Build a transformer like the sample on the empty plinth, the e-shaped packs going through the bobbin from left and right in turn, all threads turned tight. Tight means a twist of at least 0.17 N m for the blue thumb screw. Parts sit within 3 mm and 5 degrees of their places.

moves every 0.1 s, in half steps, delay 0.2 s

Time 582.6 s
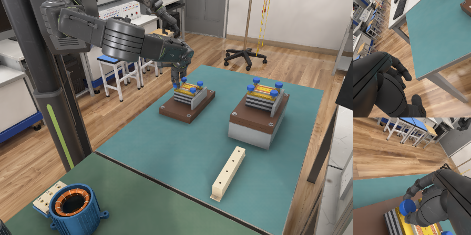C536 R494632483499600500490500599007t505526605i520553605m505538559r492534553l483533548e463558403 L488615589500600500404500528016t514480590i514441592m505464562r492466555l482467550e403555635

Rt511521492
Rt504500499i496501500
Rt502498499i499503500
Rt500496499i499505500
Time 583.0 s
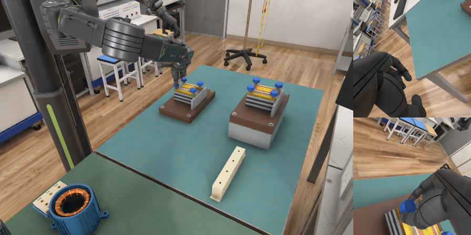C536 R494632483499600500490500599010t513524605i513555605m505538559r492534553l483533548e463558403 L488615589500600500404500528016t514480590i514441592m505464562r492466555l482467550e403555635

Rt498497500i502504500
Rt492499500i508501500
Rt487504500i513497500
Rt486507500i514493500
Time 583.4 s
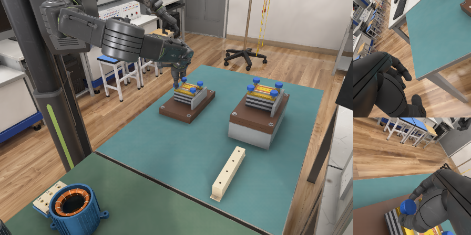C536 R494632483499600500490500599017t513520604i513561605m505538559r492534553l483533548e463558403 L488615589500600500404500528016t514480590i514441592m505464562r492466555l482467550e403555635

Rt492509500i508492500
Rt502512499i499489498
Rt511516498i492484495
Rt514517497i490483494
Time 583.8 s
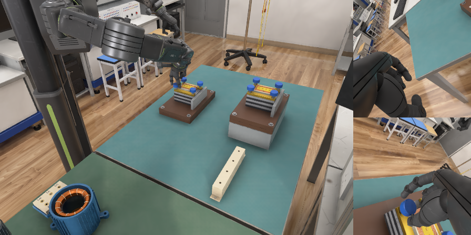C536 R494632483499600500490500599006t498527604i528553605m505538559r492534553l483533548e463558403 L488615589500600500404500528016t514480590i514441592m505464562r492466555l482467550e403555635

Rt516511498i493488495
hold
Rt516513496i495487494
Rt515515495i494486494
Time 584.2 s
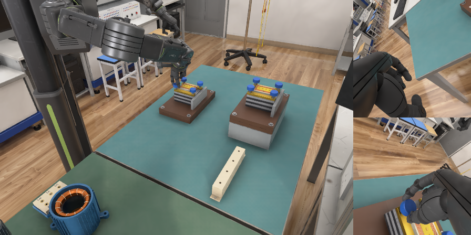C536 R494632483500600500490500599003t502528605i524551605m505538559r492534553l483533548e463558403 L488614588500600500404500528016t514480590i514441592m505464562r492466555l482467550e403555635

Rt514516494i493485493
Rt514518493
Ri494484493
hold
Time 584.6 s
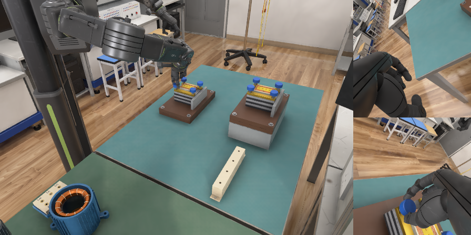C536 R494632483499600500490500599007t506525605i520553605m505538559r492534553l483533548e463558403 L488615589500600500404500528016t514480590i514441592m505464562r492466555l482467550e403555635

Rt510521492
Rt503499499i499502500
Rt501496499i500505500
Rt499496499
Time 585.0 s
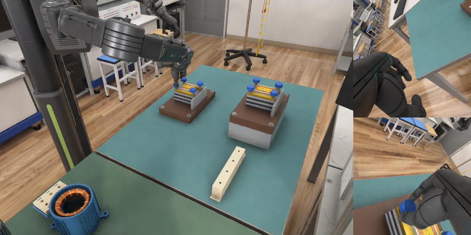C536 R494632483499600500490500599010t514524605i512556605m505538559r492534553l483533548e463558403 L488615589500600500404500528016t514480590i514441592m505464562r492466555l482467550e403555635

Rt494498500i505503500
Rt488501500i511499500
Rt485506500i514495500
Rt489508500i510492500
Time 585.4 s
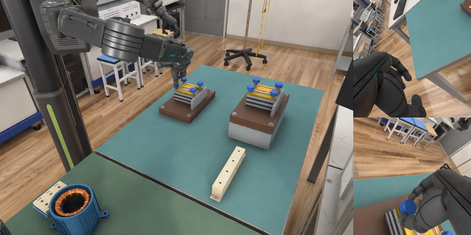C536 R494632483499600500490500599016t511520604i515560605m505538559r492534553l483533548e463558403 L488614589500600500404500528016t514480590i514441592m505464562r492466555l482467550e403555635

Rt498510500i502490499
Rt508514499i494486497
Rt514517497i491483494
Rt516512498i493488495
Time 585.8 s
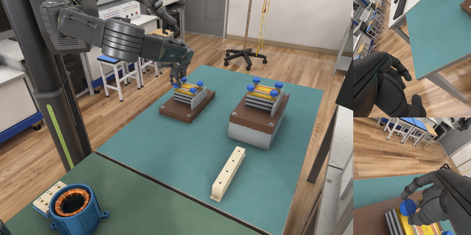C536 R494632483499600500490500599003t499529604i526551605m505538559r492534553l483533548e463558403 L488615589500600500404500528016t514480590i514441592m505464562r492466555l482467550e403555635

hold
Rt516513497
Rt515515495i494486494
hold
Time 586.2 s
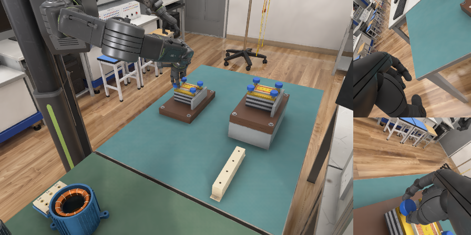C536 R494632483499600500490500599004t503527605i523551605m505538559r492534553l483533548e463558403 L488615589500600500404500528016t514480590i514441592m505464562r492466555l482467550e403555635

Rt514518493i494485493
hold
Rt512520492i496483493
hold
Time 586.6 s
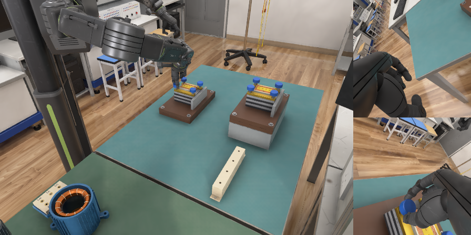C536 R494632483499600500490500599008t508525605i519554605m505538559r492534553l483533548e463558403 L488615589500600500404500528016t514480590i514441592m505464562r492466555l482467550e403555635

Rt504500499i496502500
Rt502497499i498504500
Rt501496500i498505500
Rt498497500i503503500
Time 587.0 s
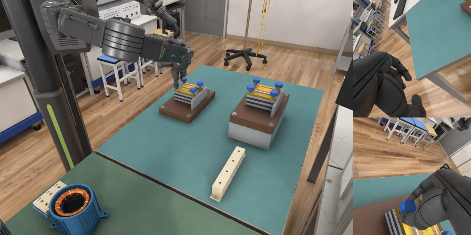C536 R494632483499600500490500599012t513523605i513557605m505538559r492534553l483533548e463558403 L488615589500600500404500528016t514480590i514441592m505464562r492466555l482467550e403555635

Rt491500500i509500500
Rt486504500i513496500
Rt486507500i512493500
Rt494509500i506492500
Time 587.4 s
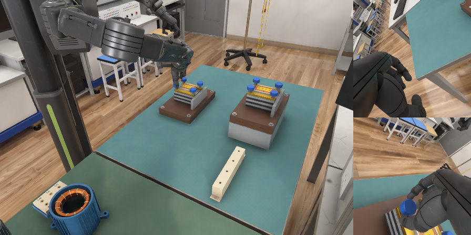C536 R494632483499600500490500599016t508520604i519560605m505538559r492534553l483533548e463558403 L488615589500600500404500528016t514480590i514441592m505464562r492466555l482467550e403555635

Rt505513499i498488498
Rt513517498i492484495
Rt514517496i491484493
Rt516511498i493487495
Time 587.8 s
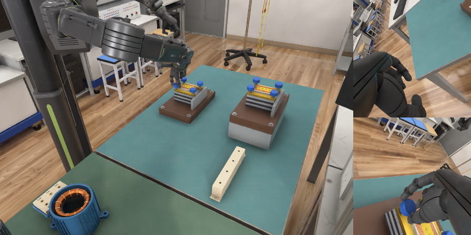C536 R494632483499600500490500599002t500529605i526550605m505538559r492534553l483533548e463558403 L488615588500600500404500528016t514480590i514441592m505464562r492466555l482467550e403555635

Rt516512497i493487494
Rt516513496
Rt515515495i493486493
Rt514517494
